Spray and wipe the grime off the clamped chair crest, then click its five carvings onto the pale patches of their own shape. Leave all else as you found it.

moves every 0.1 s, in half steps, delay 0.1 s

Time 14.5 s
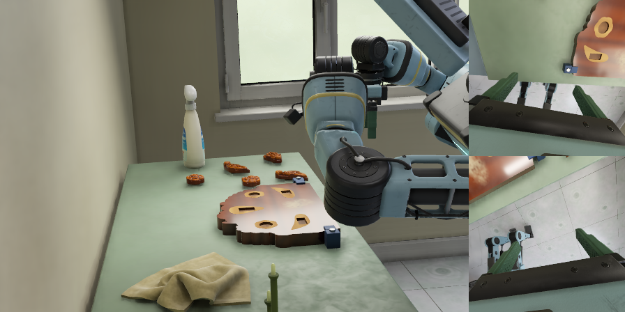C516 R584603654499600500509500600110e647583684 L546603547500600499508501600110e544581478

hold
B501499500
B502495500
B504491500
B506486500
B508481500
B509477500
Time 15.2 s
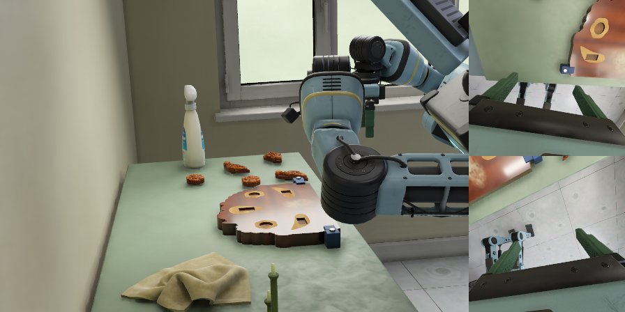C516 R583603658499600500509500600110e646583688 L544603551499600500508500600110e543581482

B511474500
B513471500
B514469500
B514466500
B515464499
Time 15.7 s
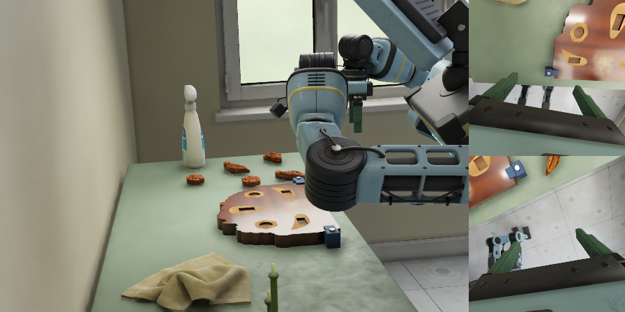C516 R578603673499600500509500600110e641583703 L539603566500600500508501600110e538581497

B516463499
B516463500
B516463500
B516464500
B515465500
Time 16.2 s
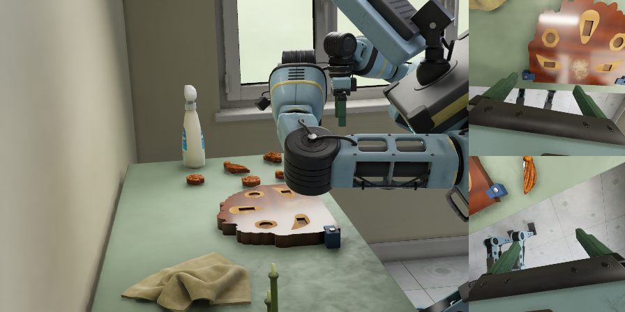C516 R571603694499600500509500600110e634583724 L532603587500600499508501600110e531581518

B514467500
B513469500
B512472500
B510475500
B509479500
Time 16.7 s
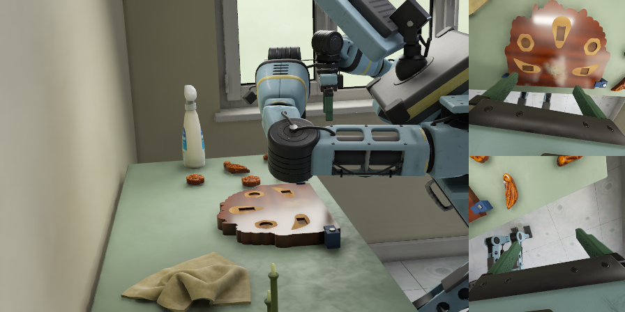C516 R565603712499600500509500600110e628583742 L526603606500600499508501600110e524581537

B507483500
B505488500
B504492500
hold
hold
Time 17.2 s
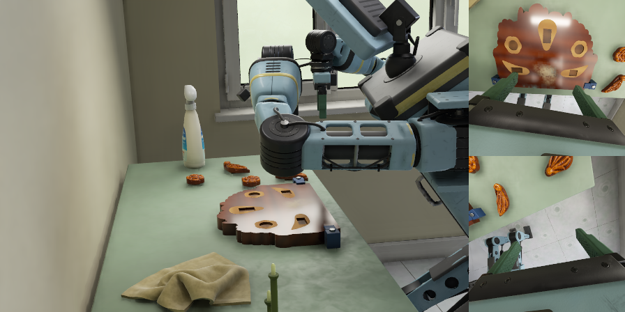C516 R562603721499600500509500600110e625583751 L523603614500600499508501600110e521581545

hold
hold
hold
hold
hold
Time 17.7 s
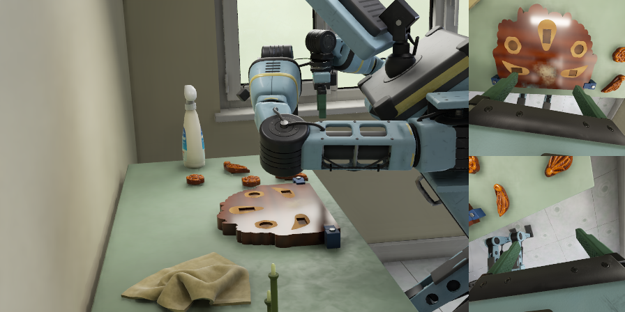C516 R562603721499600500509500600110e625583751 L523603614500600499508501600110e521581545

R482500504495498510500 L499500477500496500500e500488475
R461500509489496523500 L496500451500490500500e501478441
R439498512484496539500 L494500418500484500500e508464405
R421496516484496552500 L492500395500480500500e521450379
R412492521489498563500 L490500381500478500500e539438363
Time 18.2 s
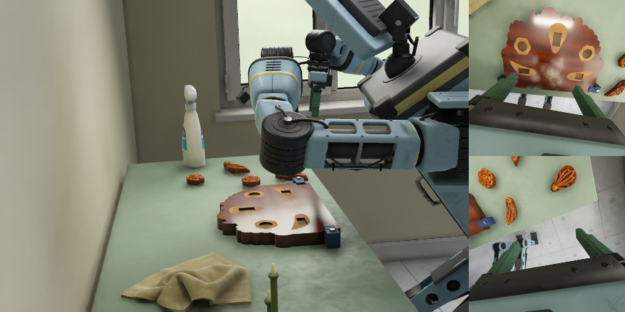C516 R554603723483598492506509599110e628585750 L522603604499600499501501600110e522576533

R409490524497498566500 L491500377499476498500e554436366
R411488525502498569500 L491498379499476498500e562456376
R413486525506500570500 L491498383500478500500e560486396
R414484527509500571500 L493500397500480500500
R414484527513498570500 L493502416497484499500
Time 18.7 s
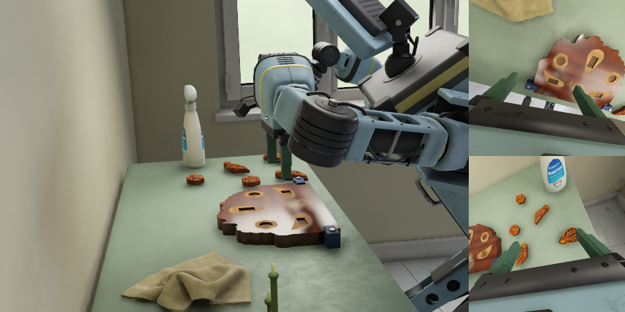C516 R530600730431571490496511599110e638593747 L520602572499600500480500598110e536564498

R413482529515498569500 L494500439497488499500
R413480531516496568500 L497500459498492501500
R417480530514494561500 L497500480500496500500
R420484531511494553500
R413488531509492546500
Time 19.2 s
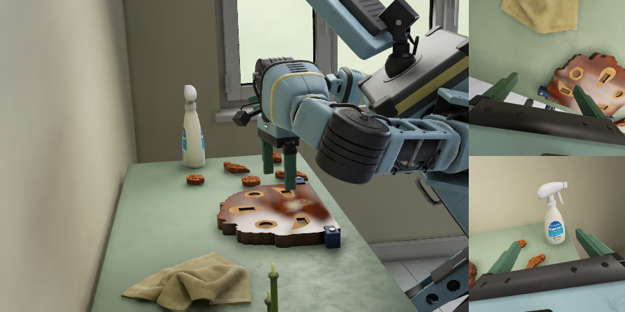C516 R507596738402520493491493599110e637597747 L519603556500600500470500595110e544567487

R404492530503488533500
R404494528494488519500
R414498520485490501500
R432500512482494491500
R450502502484496491500
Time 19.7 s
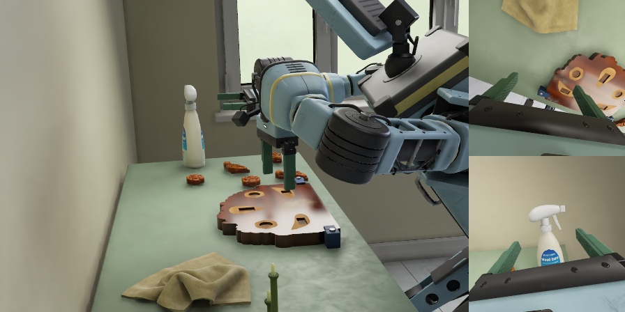C516 R483593745402496483484491598110e613582751 L518603556500600500470500595110e544567487

R466502499489500493500
R478500499496500495500
R489500497
R496500499
hold
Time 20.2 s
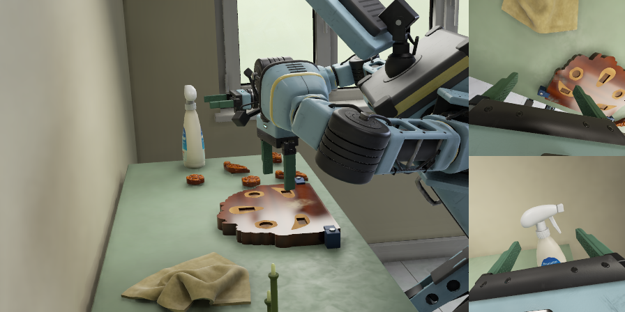C516 R474594745402500481481500598110e603575750 L518603556500600500470500595110e544567487

hold
R482498497500502500500
R462498494
R444500491
R434498490500502500500
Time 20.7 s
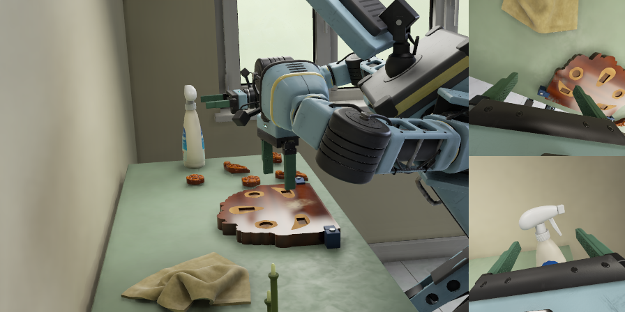C516 R470593744402500482482500598110e599573749 L519603556500600500470500595110e544567487

R437500489
R446500490
R460500494
R473500496
R487500500
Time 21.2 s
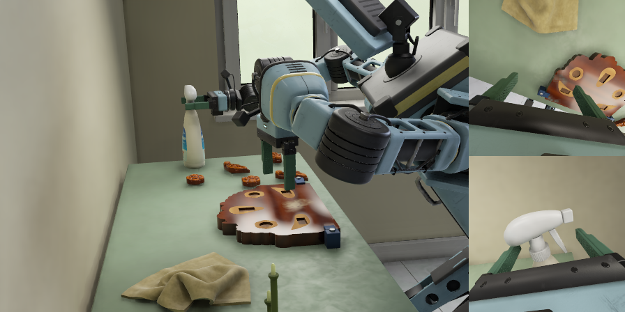C516 R455593741402500482482500598110e582569743 L518603556500600500470500595110e544567487

hold
hold
R502500499500500500460
R500500500500500500460
R500500500500500500460
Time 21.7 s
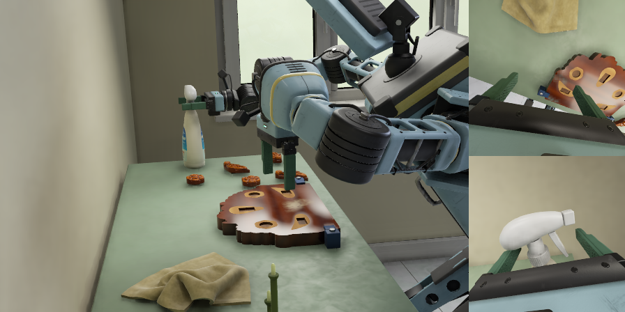C516 R453593741402500483483500598103e580569743 L518603556500600500470500595110e544567487

R500500500500500500466
hold
hold
hold
hold
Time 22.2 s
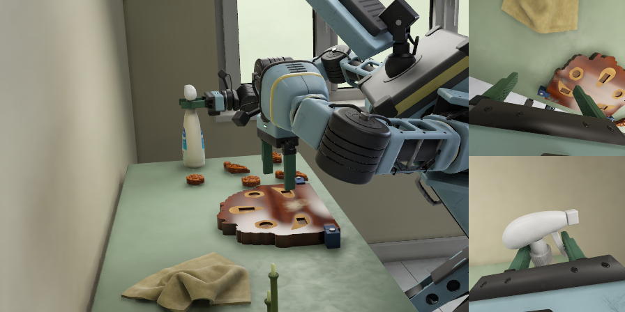C516 R453593741402500483483500598056e580569743 L518603556500600500470500595110e544567487

hold
R501482502
R500464500
R503444495500496500500
R509438491497490499500
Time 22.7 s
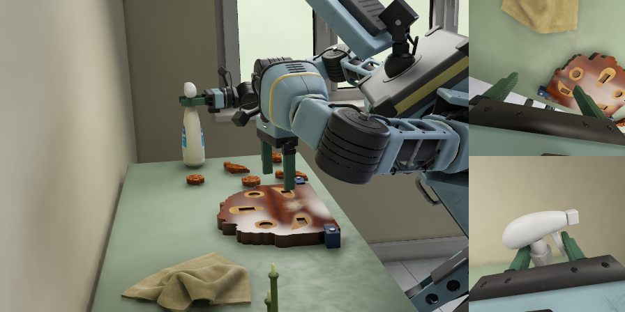C516 R453590742401500483483500599056e581568743 L518603557500600500470500595110e544567487

R528434476492476501500
R550440460489460497500
R573456446488452496500
R590472436487448494500
R600490433487446492500e535476503
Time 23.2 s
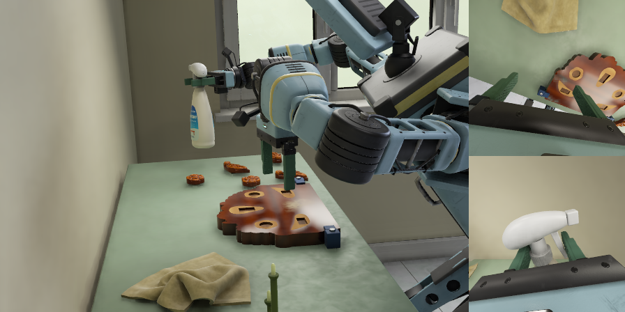C516 R463575733410500457457507590056e587556742 L518603556500600500470500595110e544567487

R602500432486444490500e528486503
R602506432486444490500e523496505
R602508434488444489500
R605508436491444491500
R606508437492444488500
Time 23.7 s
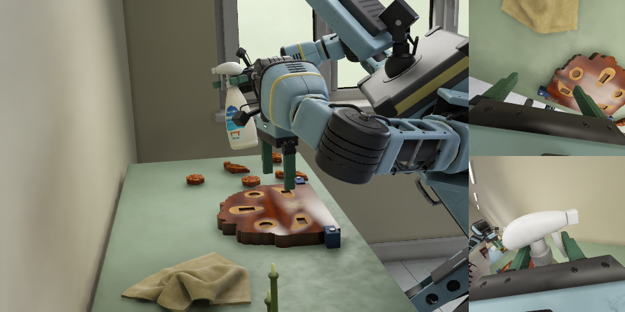C516 R491575716441500419421522557056e595553743 L518602556500600500470500595110e544567487

R604508438494446487500
R608508437494444487500
R607508441495444485500
R606508444497444484500
R606508444499444485500e493484492
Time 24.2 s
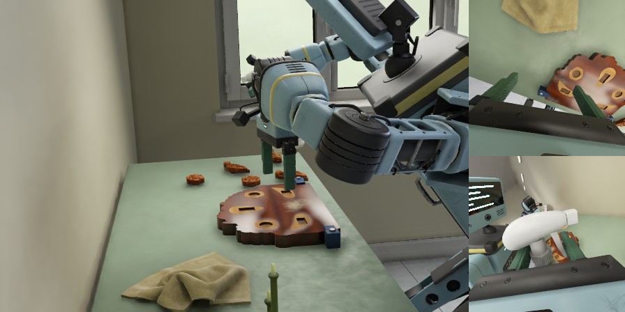C516 R519579699488501401407535511056e598552744 L518603556500600500470500595110e544567487

R608510445499444485500e490480489
R607510448501444485500
R607510448504444486500
R606508450506446485500
R604508453506446485500
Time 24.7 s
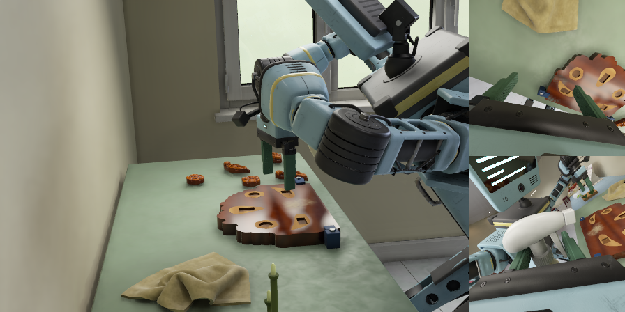C516 R548582685539501408419548467056e596547741 L518603556500600500470500595110e544567487

R595508456506450487500
R586508461507454489500
R571506468508462491500
R557504475506468494500
R542502482504476494500
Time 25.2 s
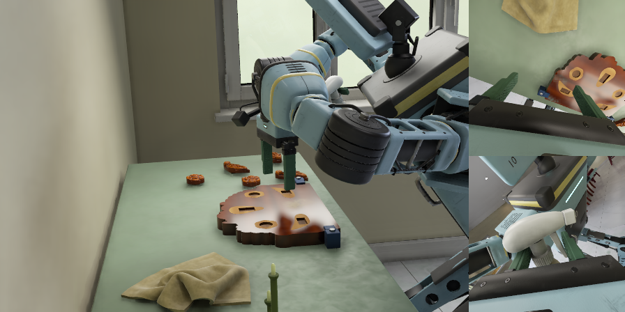C516 R572585673574501433445558440056e590542737 L518603556500600500470500595110e544567487

R530502488504484494500
R516500492503492497500
hold
hold
hold
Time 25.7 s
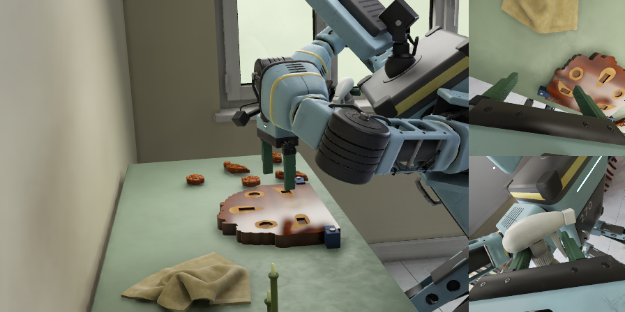C516 R579585670582500443455561435056e587540734 L518603556500600500470500595110e544567487

hold
R500500500503500497500
R499500498
hold
R499498498
